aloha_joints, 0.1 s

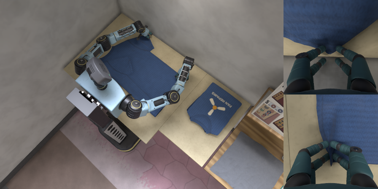R joints 62 28 -58 54 66 -106 -71, 527 -273 19, -32 0 -95, 0 100 0, 0, tips 18 -11 127, 19 5 125, -19 10 127, -19 -8 126. L joints 66 19 -65 46 53 -66 -65, 693 207 22, 37 0 -93, 0 100 0, 23, tips 19 20 131, 19 -19 130, -19 -20 131, -19 19 131. Torso joints 650. Base. Camera -104 -611 1700, 19 28 -94, 64 -76 -9
[1.157, 0.332, -1.127, 0.798, 0.931, -1.147, -1.137, 0.20, 0.019, 0.020, 0.131, 0.019, -0.019, 0.130, -0.019, -0.020, 0.131, -0.019, 0.019, 0.131, 1.075, 0.496, -1.008, 0.937, 1.148, -1.849, -1.233, 0.00, 0.018, -0.011, 0.127, 0.019, 0.005, 0.125, -0.019, 0.010, 0.127, -0.019, -0.008, 0.126, 0.650, 0.000, 0.000, 0.000]

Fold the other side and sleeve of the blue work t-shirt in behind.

[1.156, 0.327, -1.127, 0.786, 0.932, -1.140, -1.142, 0.23, 0.019, 0.018, 0.130, 0.019, -0.016, 0.130, -0.019, -0.014, 0.129, -0.019, 0.013, 0.129, 1.092, 0.465, -1.015, 0.878, 1.148, -1.860, -1.255, 0.17, 0.018, -0.021, 0.131, 0.019, 0.021, 0.131, -0.019, 0.021, 0.132, -0.019, -0.021, 0.131, 0.649, 0.000, 0.000, 0.000]
